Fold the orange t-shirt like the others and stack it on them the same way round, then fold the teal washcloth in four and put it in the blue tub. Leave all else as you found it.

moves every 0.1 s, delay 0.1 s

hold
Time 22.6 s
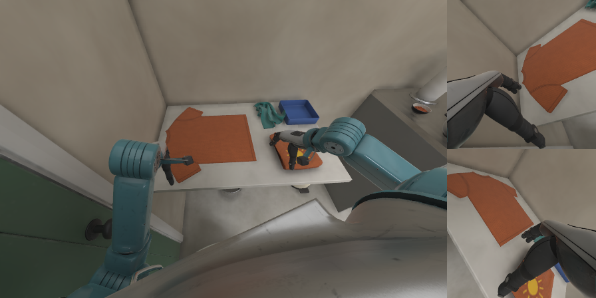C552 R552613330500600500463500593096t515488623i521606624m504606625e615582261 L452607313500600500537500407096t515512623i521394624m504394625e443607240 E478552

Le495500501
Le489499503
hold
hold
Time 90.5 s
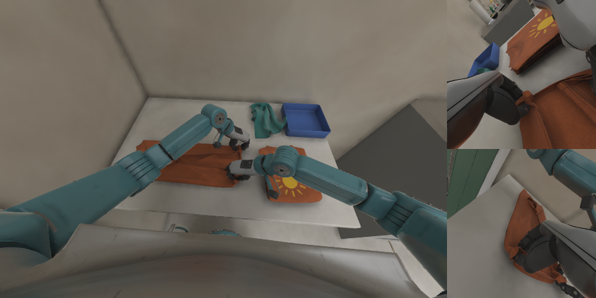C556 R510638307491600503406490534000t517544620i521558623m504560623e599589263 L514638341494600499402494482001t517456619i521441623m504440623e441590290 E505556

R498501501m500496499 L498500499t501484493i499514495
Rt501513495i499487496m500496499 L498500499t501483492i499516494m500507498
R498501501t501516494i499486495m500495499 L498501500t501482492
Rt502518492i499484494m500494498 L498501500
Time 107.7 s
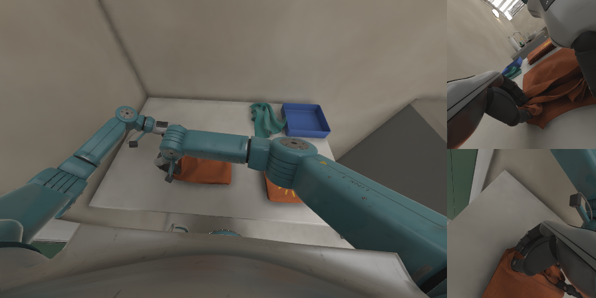C556 R450632312519598498407518533018t515530624i521563625m504563625e534573289 L454632345536593497408535481017t515470625i522437625m504437625e399588277 E505556

R497499501500500502500 L497499501500500501500
R494498500501500502500 L495498503499499502500i500498500
R492497500501500503500 L493497505499498503500
R492496500500500503500 L493495507499497504500
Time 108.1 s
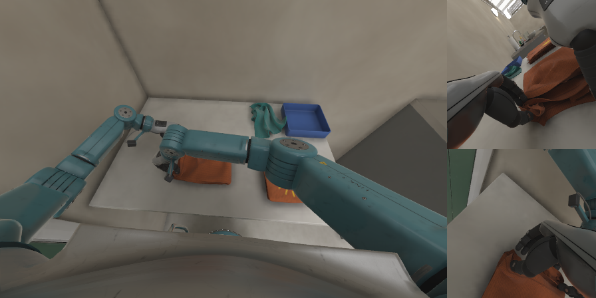C556 R448631312516599499407515533024t515527624i521566625m504567625e533573289 L452631346534594497407532480024t515472625i521434625m504433625e398587278 E505556

R492494501500500504500 L495493508499496505500
R495492501500500504500 L499491510500495505500
R499490500501500504500 L501490511500495506500
R501488500501500503500 L503490511499496506500
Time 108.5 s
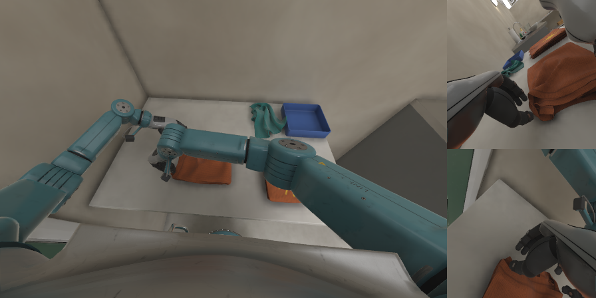C556 R445628313510599499406510533024t515527624i521566625m504567625e534573289 L450628350527596498407526474024t515472625i521434625m504433625e397584280 E505556

R501487500500500503500 L503488511499496506500
R500486500500500503500e507494506 L504488510500496506500
R500486500500500503500e507491508 L504488509500496505500
R501487500500500502500e506490507 L504489508500496504500
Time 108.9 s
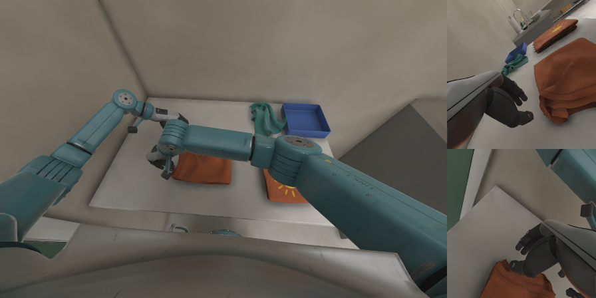C556 R445623312506600500406506533024t515527624i521566625m504567625e536572291 L451624354519598499407518469024t515472625i521434625m504433625e398582283 E505556

R501489500e504491506 L504491506500497504500
R500494500500500501500e502494503 L502494504
hold
hold
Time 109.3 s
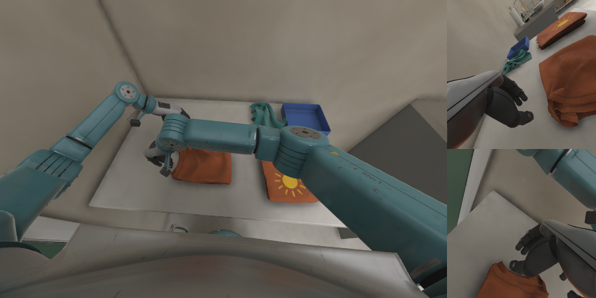C556 R446619312504600500406504533024t515527624i521566625m504567625e538568293 L452620357514599499407513465024t515472625i521434625m504433625e398580285 E505556

hold
R506499499t500497500i500504500m500503500 L506499498500502501500t500503500i500498500m500498500
R513498498500500501500t500492500i500509500m500508500 L513497497500504503500t500508500i500492500m500492500
R519497498500500502500 L518496496500505504500
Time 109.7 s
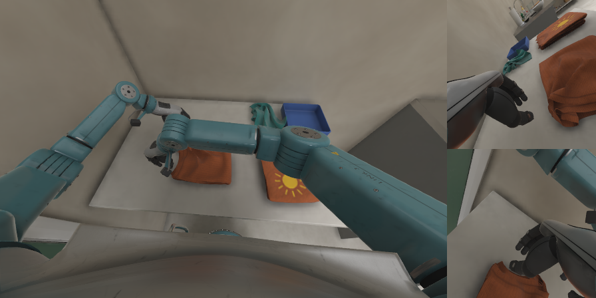C556 R446619312503600500406503533025t515527624i521567625m504567625e539569293 L453620356513599499407512466025t515473625i521433625m504433625e399580285 E505556

R521497498500499502500 L520496496500506504500m500495500
R523498498501499502500 L521496495500507504500
R524498497501500503500 L523496495501508504500
R527499497500500503500 L525497494501509505500
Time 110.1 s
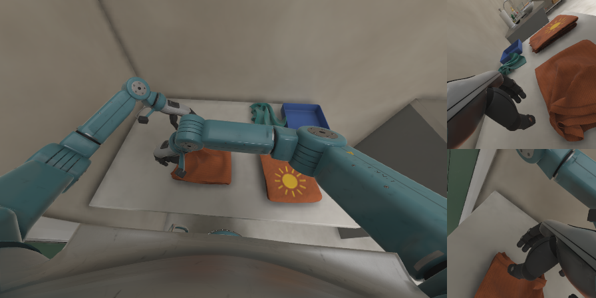C556 R455618312500600501405500533040t515520624i521575625m504575625e550570294 L461618355507600498404507474039t515480625i521426625m504426625e403579289 E505556

R528499497500499503500 L527497493501509506500
R530500497501499503500 L528498493500509506500
R531500497501499503500 L529499493500509506500
R531500498500499503500e535500495 L529500492501510505500
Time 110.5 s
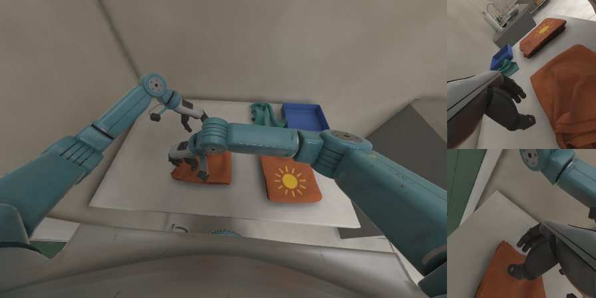C556 R468617310495600502405494532040t515519624i521575625m504575625e568573293 L473617351498600499401498489039t515480625i521426625m504426625e412578295 E505556

R531501498500499503500e535498494 L529501492501510505500
R531503498501499503500 L529503492500509504500
R531505497501499503500 L528504493500509504500
R530506497501499503500 L527505492500509504500
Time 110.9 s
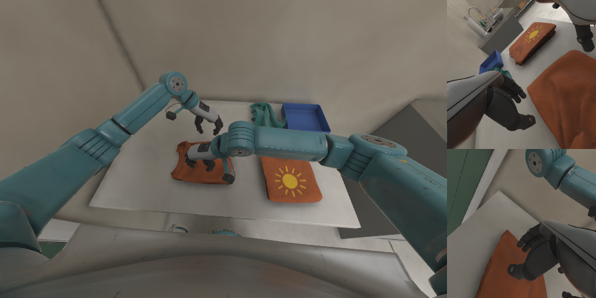C556 R481618309490599503405489530040t515519624i521575625m504575625e583573289 L485618348491600501400491503039t515480625i521426625m504426625e422577299 E505556

R528507498501499503500 L526507492501508504500
R526508498500499503500 L525508493501507503500
R525508498500499503500 L523508493500507503500
R523508498 L521508494500507503500
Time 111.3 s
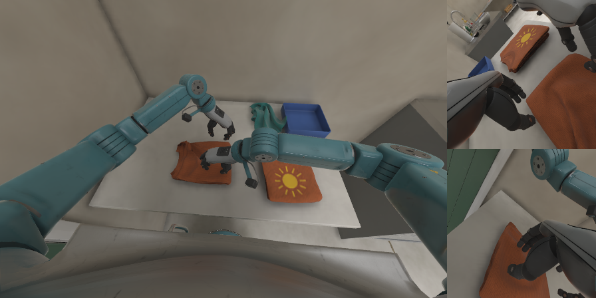C556 R493621308485599504406485529040t515519624i521575625m504575625e595573282 L496621345486599503402485515039t515480625i521426625m504426625e431576301 E505556

R521508498501500502500 L519507495500506502500
R517507498501500502500 L516507495500505502500
R514506499 L513506495501505502500
R509504500500499501500 L508504497
